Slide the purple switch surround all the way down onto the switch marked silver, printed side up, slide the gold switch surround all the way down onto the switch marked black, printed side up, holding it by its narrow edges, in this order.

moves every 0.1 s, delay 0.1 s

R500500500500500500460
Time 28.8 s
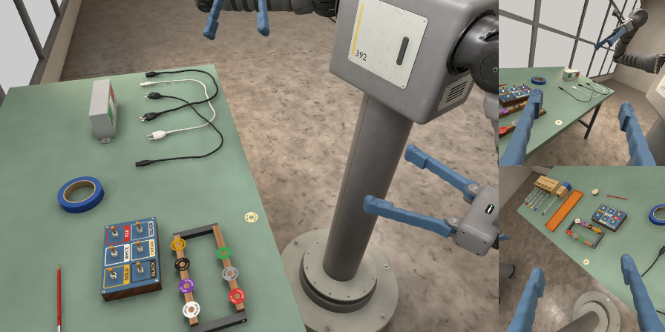C543 R491583440487573433414525545124e468592536 L556607359427507568567488574124e648656362

R498505494501499500460
R495513484502498501460
R492523470504497501460
R488532458506496501460
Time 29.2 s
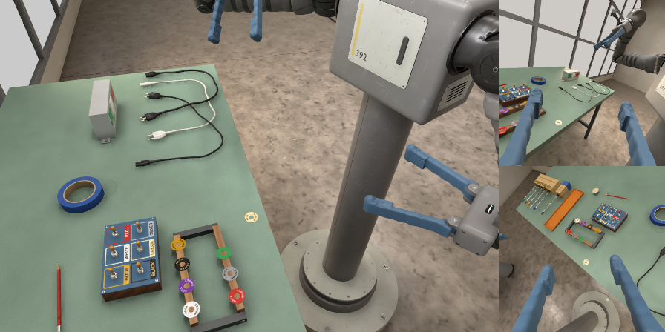C543 R490586436488574434413524544077e467593534 L556607359427507568567488574124e648656362

R486537450507495501469
R484539446508495502500
R484539444508494502500
R483539443508494502500
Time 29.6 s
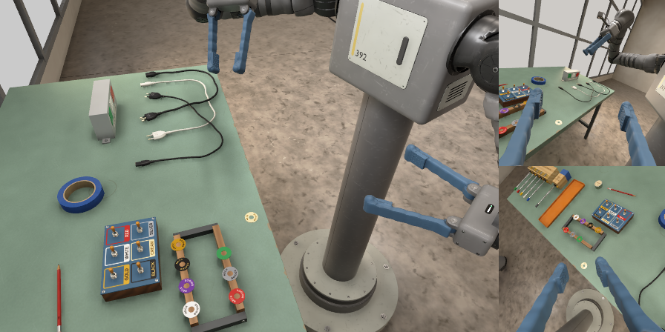C543 R485598420491580440411520540046e464596521 L556607359427507568567488573124e648656362

R483539442508494502500
R483539442507495502500
R483538442507495503500e502508449
R484539442507495503500
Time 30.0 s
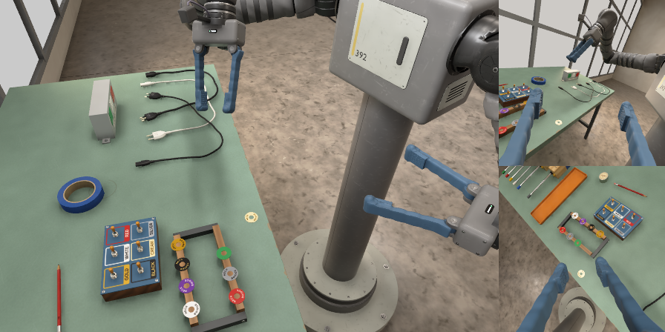C543 R480610402493585447408515536046e464598505 L556607359427507568567488573124e648656362

R484539442507494503500
R484540443507494502500
R483541444507494502500
R483541444508495502500
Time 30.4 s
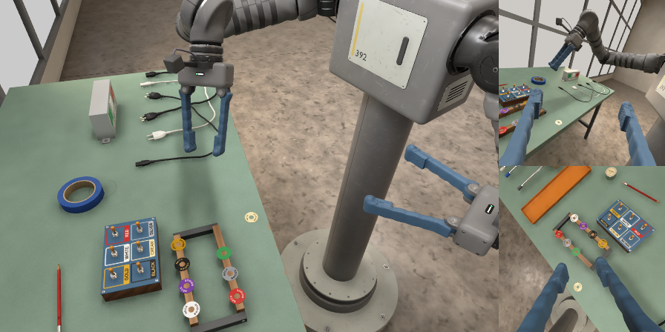C543 R475623384495589454405510531046e466599489 L556607359427507568567488573124e648656362

R483542445508495503500
R484543446507495503500
R485546447507494503500
R485548449507494502500e525497445
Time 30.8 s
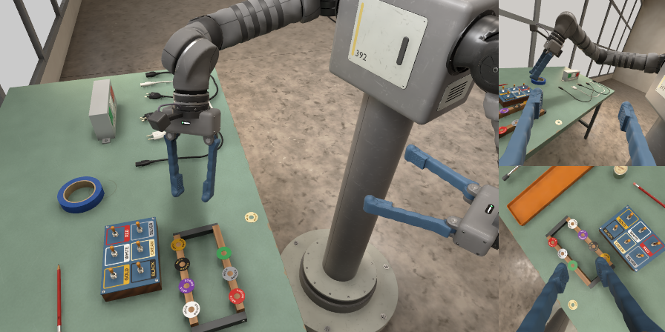C543 R469637366496593463404506526046e471599471 L556607359427507568567488573124e648656362

R486550451507494502500
R486551453507495503500
R488550459506495503500
R490547466505496502500
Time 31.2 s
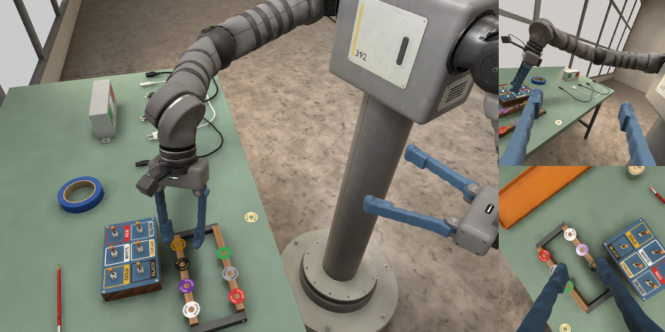C543 R465655350497596471402502519046e482598452 L556607359427507568567488573124e648656362

R493538477504497502500
R495527486503498502500
R498515492
hold
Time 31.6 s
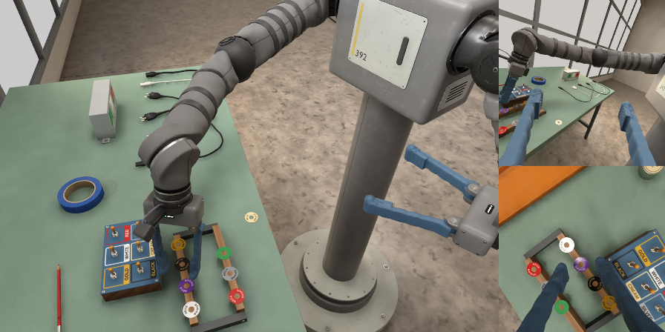C543 R463663346496597475401500517046e492598441 L556607359427507568567488573124e648656362

hold
hold
hold
R500502500
R502510499
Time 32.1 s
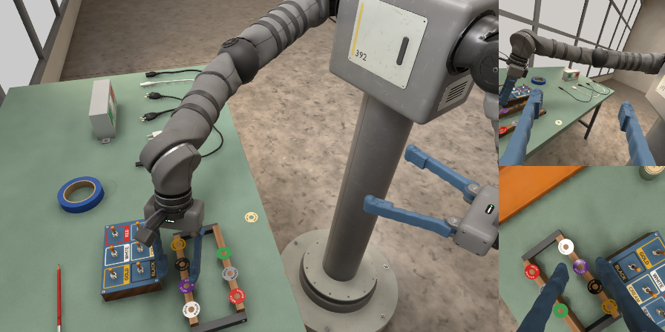C543 R463663345495597475401500517046e492598441 L556607359427507568567488574124e648656362

R504519499
R505528499
R504532499
R502530499
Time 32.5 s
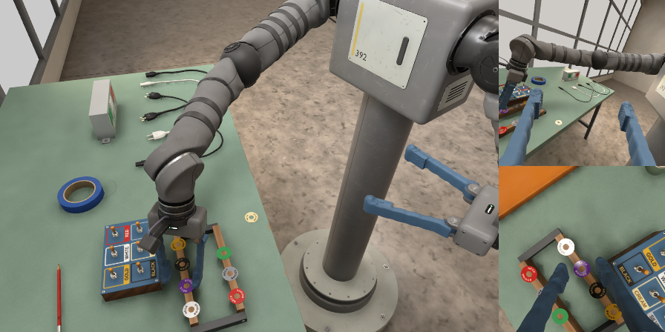C543 R465671345496597475401500517046e494602440 L556607359427507568567488574124e648656362

R501523499
R500515500
R500509500
R500505500
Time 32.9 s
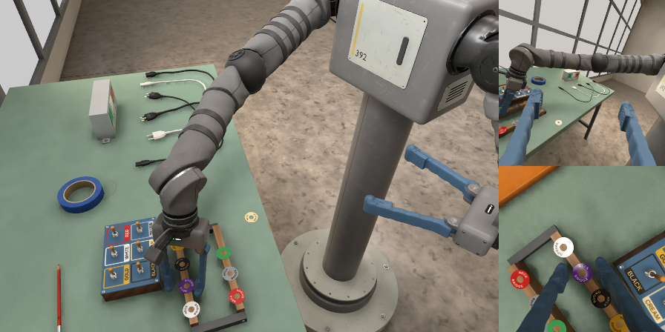C543 R465677345496597475401500517046e497604439 L556607359427507568567488574124e648656362

hold
hold
R500500500500500500484
hold
hold
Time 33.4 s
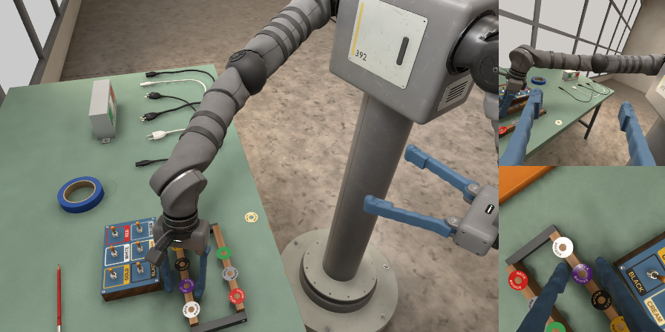C543 R465677345496597475401500517046e497604439 L556607359427507568567488574124e648656362

hold
hold
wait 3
R496492504500501500500
R491484510500503500500
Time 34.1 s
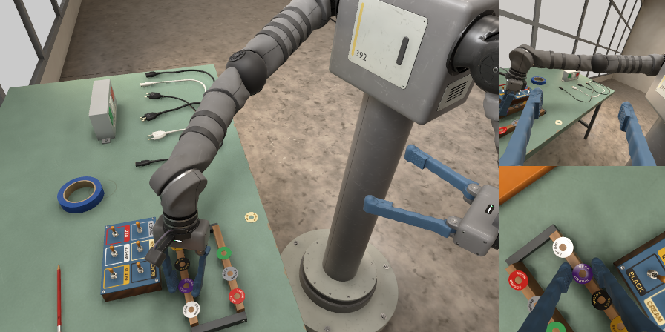C543 R465677345496597475401500517033e497604439 L556607359427507568567488574124e648656362

R480477521500508500500
R471475531500513500500
R465477538500516500500e464499539
R462479542500518499500e467500540
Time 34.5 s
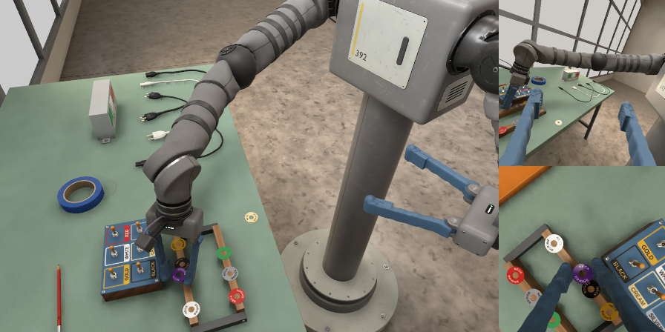C543 R458670351493597475403499526033e486603449 L556607359427507568567488574124e648656362

R460483543500519499500e470498539
R459485544500519499500e472492538
R459488545500520500500e474490537
R459491545500519500500e478492535
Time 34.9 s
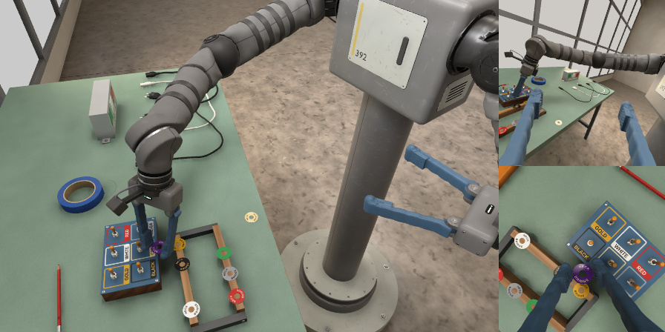C543 R446665365488596477411500545033e477602461 L556607359427507568567488574124e648656362

R463496540501517500500
R469501534501514500500
R479504523500510500500
R488506514500507500500
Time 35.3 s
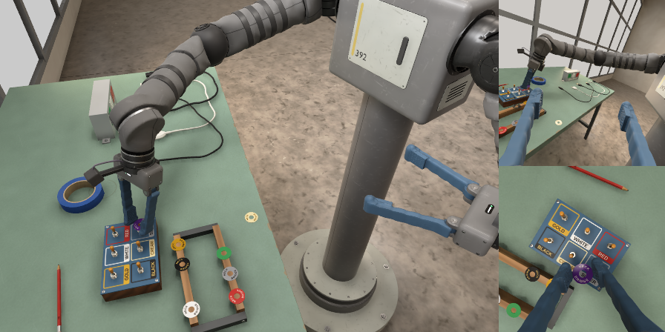C543 R435664377484597479420500560033e472601470 L556607359427507568567488574124e648656362

hold
R498503502
hold
hold
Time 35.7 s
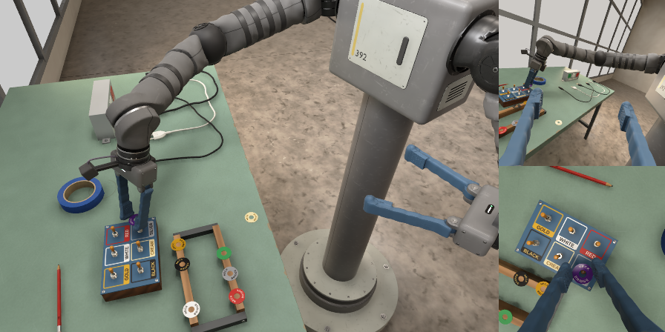C543 R432665379483597480423500564033e472602471 L556607359427507568567488574124e648656362

hold
R501507500
R501514499
R500520499
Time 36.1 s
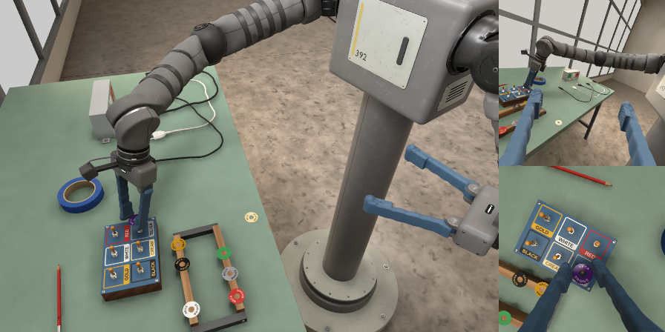C543 R432667379483597480423500564033e472603471 L556607359427507568567488574124e648656362

R500520499
R500518500
R500514500
hold
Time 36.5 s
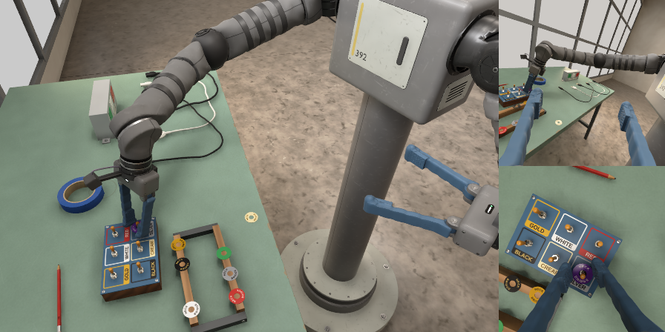C543 R432673379483597480423500564033e474605470 L556607359427507568567488574124e648656362

R500504501
R500502501
hold
hold
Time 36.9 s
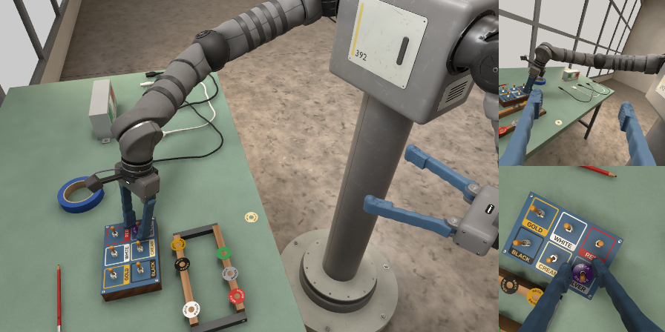C543 R432674379483597480423500564033e474606470 L556607359427507568567488574124e648656362

hold
R500500500500500500513
hold
hold
hold
